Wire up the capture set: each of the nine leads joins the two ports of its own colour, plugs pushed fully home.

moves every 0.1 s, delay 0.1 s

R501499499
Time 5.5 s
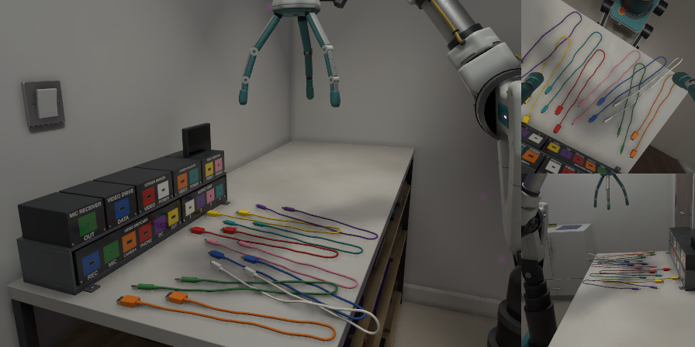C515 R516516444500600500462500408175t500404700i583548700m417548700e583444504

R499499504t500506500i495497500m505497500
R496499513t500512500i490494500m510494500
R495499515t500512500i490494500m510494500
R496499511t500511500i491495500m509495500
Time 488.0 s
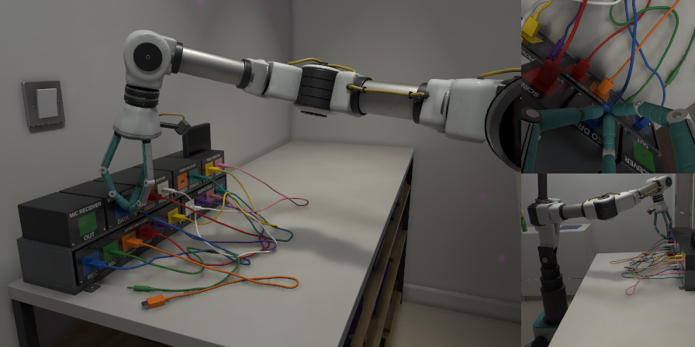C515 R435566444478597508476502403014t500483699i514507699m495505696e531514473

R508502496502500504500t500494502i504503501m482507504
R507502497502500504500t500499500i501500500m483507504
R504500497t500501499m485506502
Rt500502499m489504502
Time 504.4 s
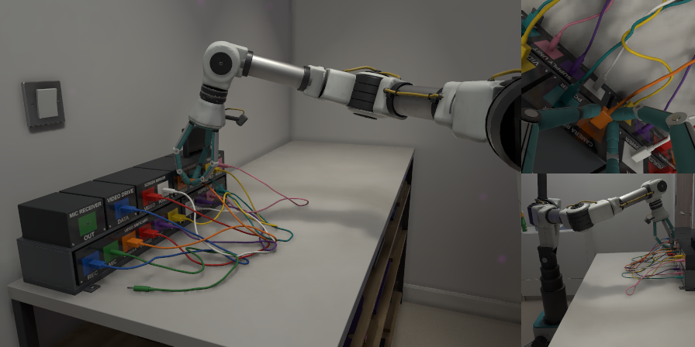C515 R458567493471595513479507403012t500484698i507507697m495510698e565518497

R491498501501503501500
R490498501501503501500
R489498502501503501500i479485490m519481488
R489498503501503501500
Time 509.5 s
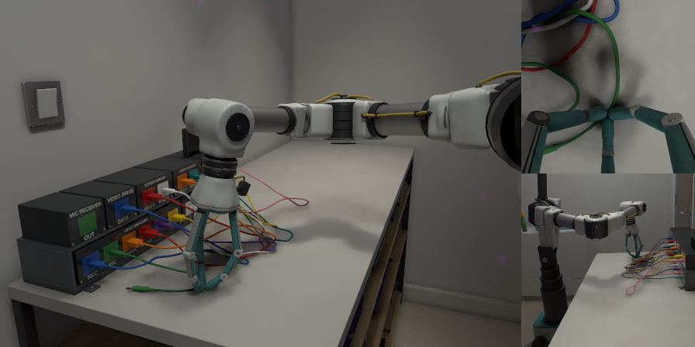C515 R473596420484598494544502410001t500492699i505504699m495503700e547532487

Rt500505500i498498501m506497499
Rt500505500i497497501m506496499
Rt500506499i496497500
Rt500507499
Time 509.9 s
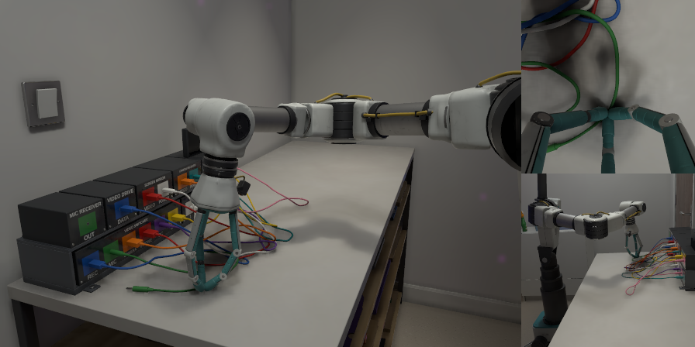C515 R473595420483598494545502411000t500493700i504503700m496503701e547532487

Ri495496500
Rt500508499
R501507498i495496499
Rt500508497i493495497m510494496
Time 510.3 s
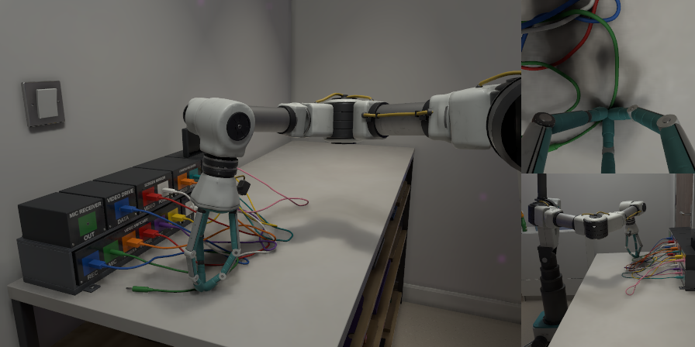C515 R473595420483598494545502411000t500494701i504503701m495503702e547532487

R501506498t500513494i487491493m517490492
R501505498t500517493i482489491m522488489
R501503497
R500503492500502499500
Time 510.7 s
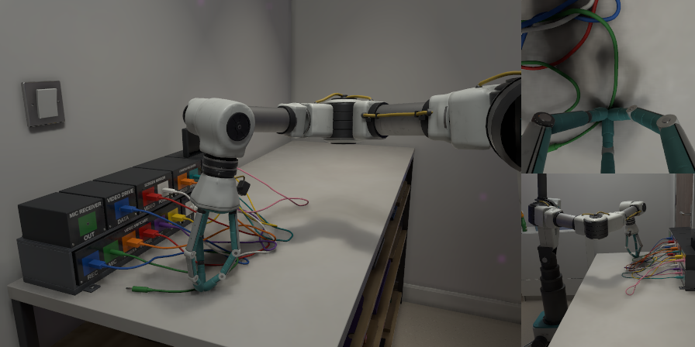C515 R473595420483598494545502411000t500494700i503503700m496502701e547532487

R500502484500505500500
R499502477500510500500
R499502473500516500500
R499502472500520499500
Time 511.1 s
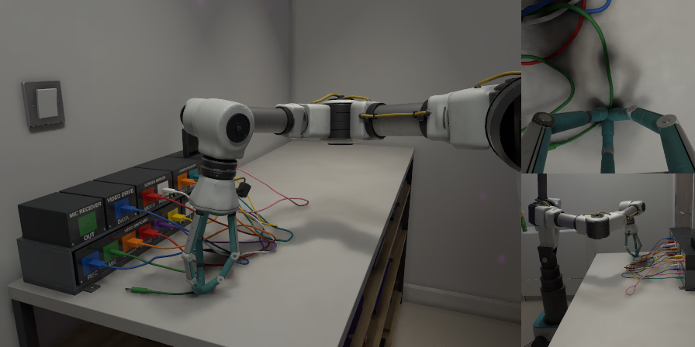C515 R473595416483598494540502408000t500494700i503503700m496502701e545532485

R499502472500523500500
R500502472500523500500
R500502472500523500500
R500502473500519500500
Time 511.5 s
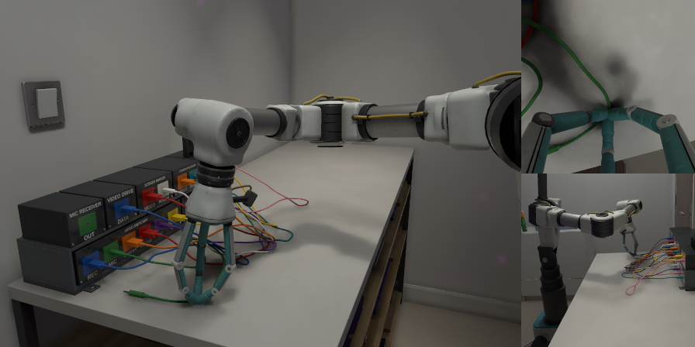C515 R472595407482598499513502401000t500494700i503502700m496502701e536532477

R500502474500514500500
R501502481t500511495i488493494m515492492
R501501489t500500498i500499498m502499497e496499496
Rt500492499i509504499m493505498
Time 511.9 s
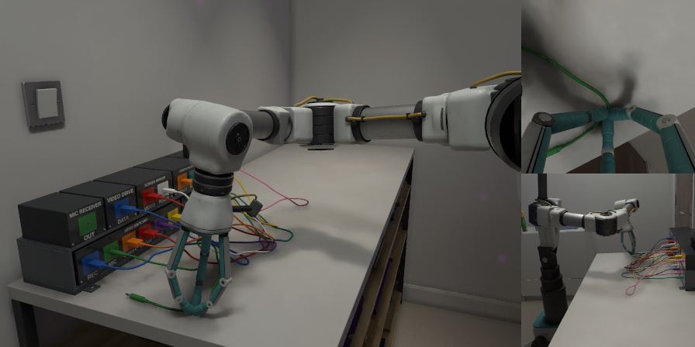C515 R472596400482598502498502400000t500494700i503502700m496502701e532532473

R501499498t500491500i510506500m491506499
R500496499t500490501i509505501m492506500
R500493499t500493501i508505502m496502501
R500487499t500498500i506503502
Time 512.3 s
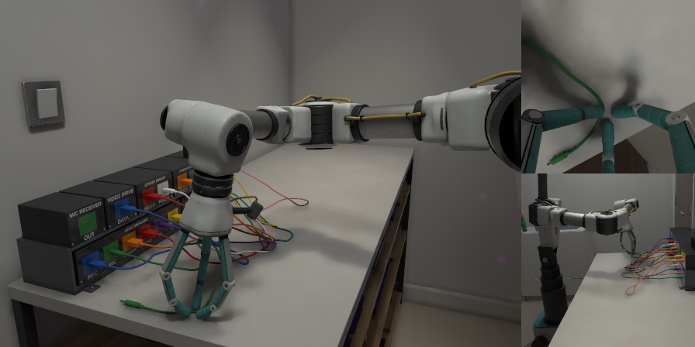C515 R472596399482598502497502400015t500485699i511506698m487507699e532532473

R501482499t500501500i501501501
R501484498t500503500i499499500
Rt500502500
Ri498499500
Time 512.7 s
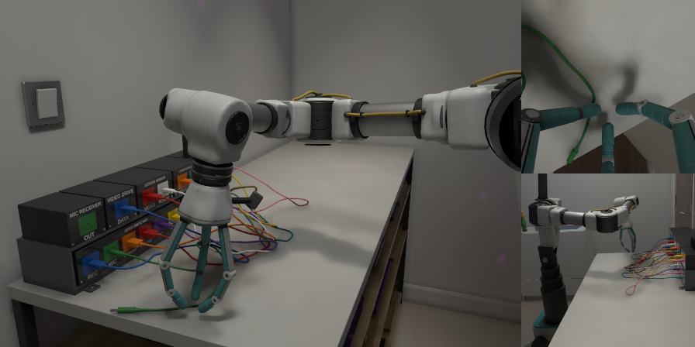C515 R472591399482598502497502400019t500484700i515508700m487508700e531529473

hold
Ri499500500
hold
R497497499t500496500i504502500m496502500
R489493500500499500500t500495500
R478490500501496502500
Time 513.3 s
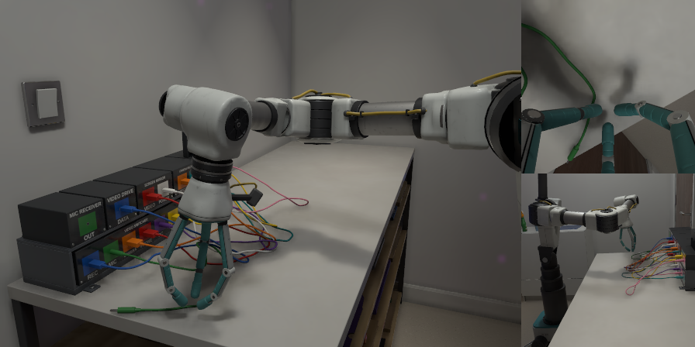C515 R472590399482598502498502400022t500483700i515509700m485508700e531529472

R466488501502490506500m499501500
R459487501504485509500
R455486502504483511500
R457487501504484510500
